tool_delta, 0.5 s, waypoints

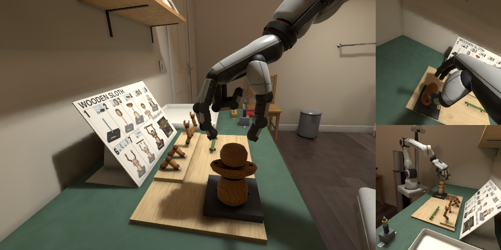R 82 148 346, -7 97 -23, -97 -2 22, 59, tips 21 26 177, 33 106 178, 9 106 178, -14 57 93, -30 55 85. Camera 360, -2 35 94, 100 6 0

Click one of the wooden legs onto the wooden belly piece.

R447557488482498547486t500509499i500493500m500493500r500500501l500501500
